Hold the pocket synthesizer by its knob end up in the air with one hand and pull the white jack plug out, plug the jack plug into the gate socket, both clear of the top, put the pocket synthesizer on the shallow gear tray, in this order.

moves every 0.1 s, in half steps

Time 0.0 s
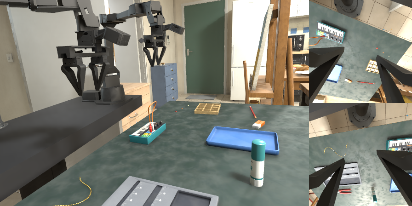C514 R460522379499600499533501594066 L503513456500600501534499594066

R500478500504500495497 L500486500497500497500
R510486506505492493500 L502500496491504505500
R525498517509478493493 L506522492483508515500
R545514527513458490500 L509548484467514527500
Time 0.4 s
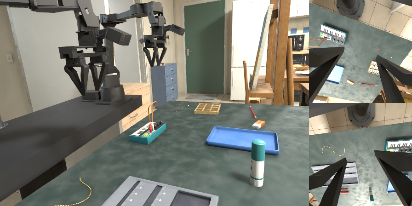C514 R462522380500600501527499596058 L503515455495600496537505593066

R563532537516442487494 L512568477452516536500
R570542545518432484500 L512578470441514538500
R572544550517428479495 L512578466434508538500
R572544552516428478500 L513576464432502532500
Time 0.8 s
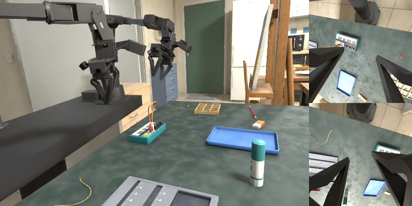C514 R471530386505599510489491599047 L504527451474591469541540582066

R568544550516428476495 L514574462432494528500
R565546551514428476500 L512574462435486521500
R563550552513426473500 L510574461439480516500
R559552557512426470500 L504572460447476508500
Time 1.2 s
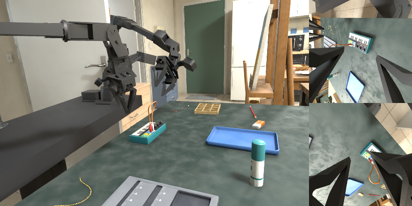C514 R480540394510598519449489585042 L505539445467572439532570564066

R553552559510426470500 L500572459453472504500
R545548558510432470500 L495568461462472497500
R540544554508436471500 L495562465470472494500
R530536547508446475500 L493552471480476492500
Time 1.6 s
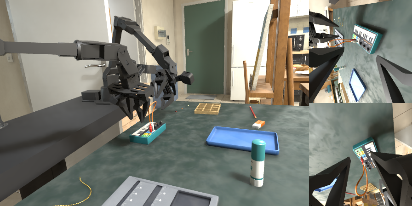C514 R487550401514595527420495559042 L504550439477557421527581552066

R523524538507458479500 L491540475488482493500
R516510528504472484500 L492526482493486495500
R511496520505484489500
hold
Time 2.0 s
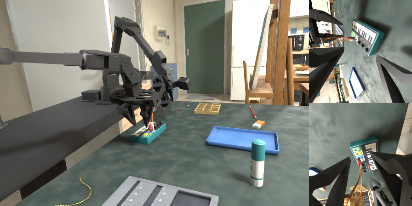C514 R488555404516594530411500546042 L504555437484555418525582551066

hold
R505484509504498495481 L499498497498500499500
R502496510 L496502498
R500510511503498497484 L492506499497500501500
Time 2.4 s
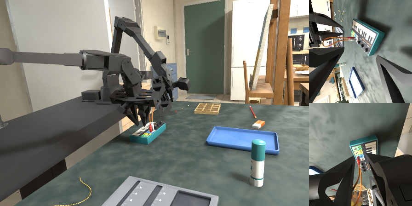C514 R489555405516594531411500545009 L503555437485555418525583550066

R496522514 L491510496497500503500
R494528515 L492510494495498502500
R496524514 L492510492495498502500
R498514510 L492510492495498502500
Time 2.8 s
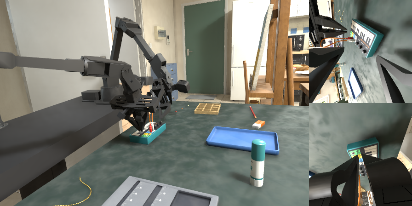C514 R488560406516594532411500545007 L503557436485553417524584549066

R500508506 L492508492495498502500
R498506504500498500500 L492508492
R492518499498498504500 L492508492495500502500
R485532494495498507500 L492508492493500501500
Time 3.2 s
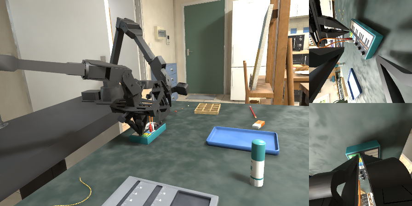C514 R487563406515594531411500545007 L502559436485552416523585548066

R478542491494498510500 L492508492493498501500
R474550489491498511500 L494506493
R476542486 L494504493
R479532483494500510500
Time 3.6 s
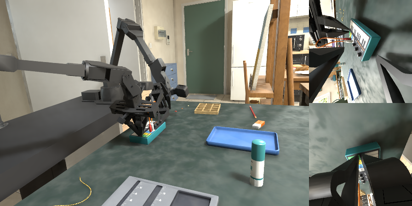C514 R487564406515594530410500544007 L501561435486550415522586547066

R480530481 L497498497497500501500
R482530480
R485532479492500508500
R486532477492502508500 L499496497
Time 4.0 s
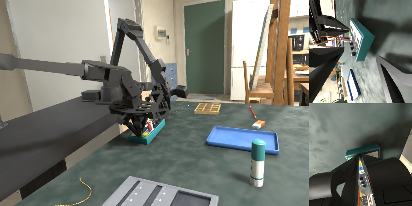C514 R486564405514594530410499544007 L501561435486550414522586546066

R488532478
R490532478
hold
hold
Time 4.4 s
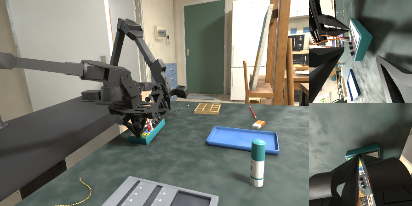C514 R486564404513594530410499544007 L501561435486550414522586546066

L496494483496502500500
L493492469494502500500
L490492457491504501500
L488490452
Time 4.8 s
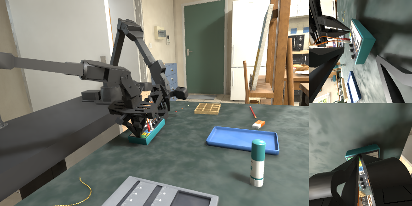C514 R486564404513594530410499544007 L500561432484548414521587545066

L482490445493502501500
R492530482 L475490440
R495522485496500505500 L475490442496500500500
R498512490497500503500 L479488448
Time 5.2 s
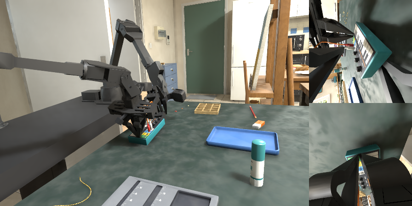C514 R486564404513594530410499544007 L496561424483547413520588543066

R502502494500500500500 L481486451
R507492499501500498500 L481482451494500498490
R509482504504500495500 L485466453493500497500
R512470507505500493500 L489452459490502494475
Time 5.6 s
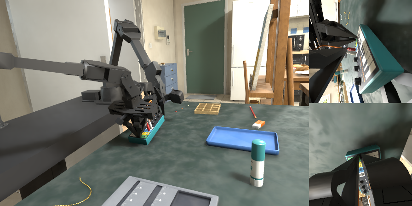C514 R486564404513595530411498545007 L493561419484546413520588543042

R510450506506500490500 L495452470
R506428502507500488505 L498454478492502494460
R494412493
R484400487
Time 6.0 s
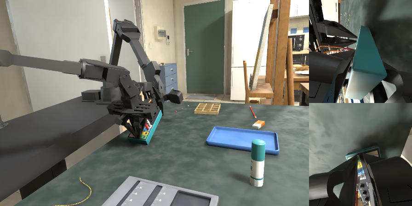C514 R485563402513595530411499545011 L492560417483546413520588543023

R488398488509500489500
hold
hold
hold
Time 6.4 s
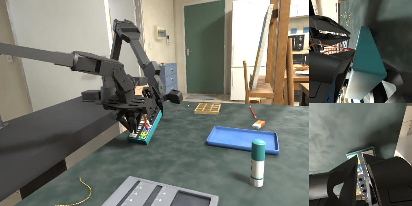C514 R483559400514594530411499545011 L492560417483546413520588543023

hold
hold
R509420504506514490500 L505448487493496497500
R508406501508528492500 L505438489493490501500
R510382498509548493500 L505422489493484506500
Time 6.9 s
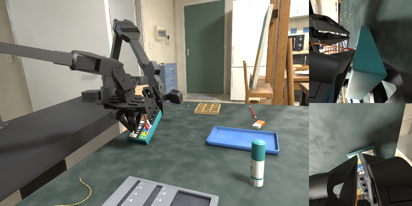C514 R483557400515594529414498550011 L492560417484547413518588544023

R510364498512560492500 L504408491492480510500
R512350496515568489500 L504402491491478511500
R516346498519572486500 L503400493491478511500
R515348500521572485500 L500402494491478511500
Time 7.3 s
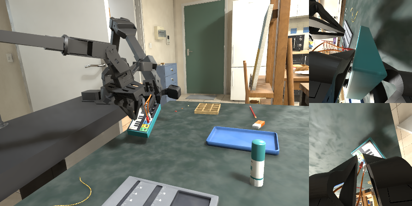C514 R485545399525593525437496578011 L492553417489546412505589546023

R514354502523572486500 L500404494490478513500
R515356506526572485500 L498404495490478513500
R514356512528572484500 L494404493488478514500
R516370518531570483500 L492404494488480514500
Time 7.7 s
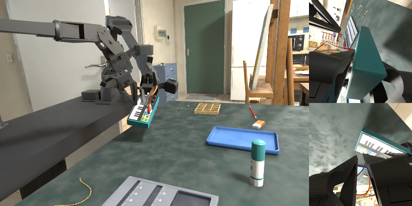C514 R486534399536591520474489596011 L492545417495545411490589545023

R518388525533568483500 L490406494488480514500
R520402530533562483500 L490412494488482514500
R518412534530556484500 L488418493488484512500
R515432532527544487500 L488428493489488511500
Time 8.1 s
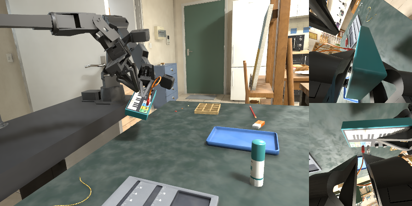C514 R489524402548586518510474596011 L490538416500544410476587542023

R512456529521532491500 L488436493490490509500
R507476520513520495500 L492444494
R505480513507510494500
hold
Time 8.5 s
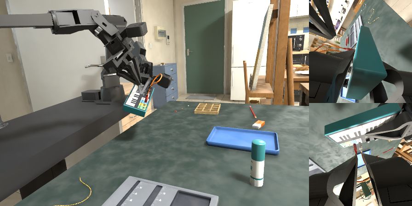C514 R490521405552583518523466591011 L489536416501543410470586541023

hold
R507496503503498497500 L500460496
R512510503503496497500 L502464494493500497500
R515524506504494495500 L502466494
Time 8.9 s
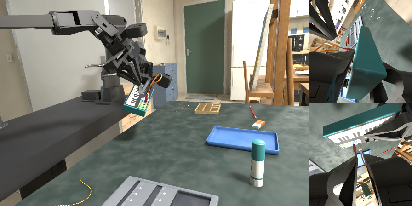C514 R491522406553583518522466591011 L489536416501543410470586541023

R517532507
R518522510504496495500 L502466494
R520506510504496495500
hold
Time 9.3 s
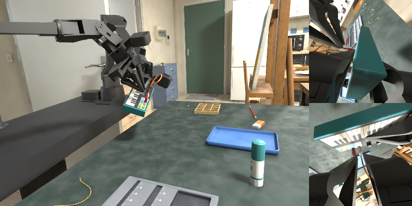C514 R493528407553582520520465592011 L489536416501543410469586541023

R513486505
hold
hold
R507486509
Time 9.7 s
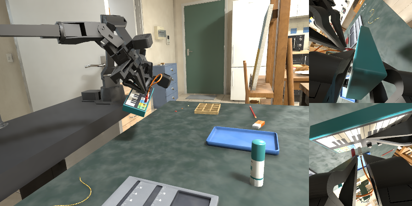C514 R493529407553582520519465592011 L489536416501543410469586541023

R508494512
R512500514
R515502511
R516496509
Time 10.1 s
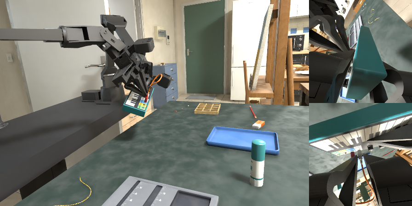C514 R494532408553582520519465592011 L489536416501543410469586541023

R514492508
hold
R509482504502500494488
hold
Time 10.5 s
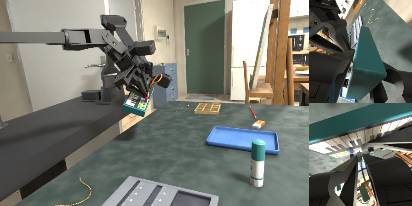C514 R495533409553582520519465592007 L489536416501543410469586541023

hold
R507478503
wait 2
R510452498506500492500 L502472496495500496500
R514428493507500488500 L501478498
R518418488506502485500 L498484499497500497500
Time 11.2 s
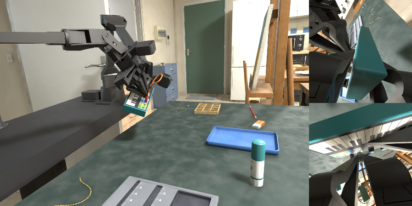C514 R495533409553582520519465592007 L489536416501543410469586541023

R524410484507502483500 L497490501499500497500
R528404479508504482500 L497496503502500501500
R532398475508504480500 L494502504504500502500
R536392472 L491508505
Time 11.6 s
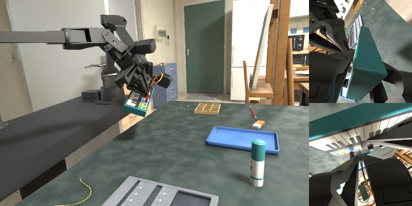C514 R496532408554582520519465592007 L489537416502544410469585542023

R535390469507504479500 L490510504504500500500
R525398476508504482500 L490504502
hold
hold
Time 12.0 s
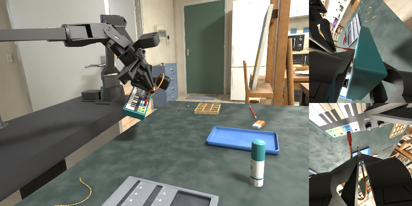C514 R500528405557580519519465592007 L488539417502547412469584544023

hold
R484432502508500490500 L500478496494500498500
R468448504507498494500 L500468494493500497500
R456454497508498497500 L500466494
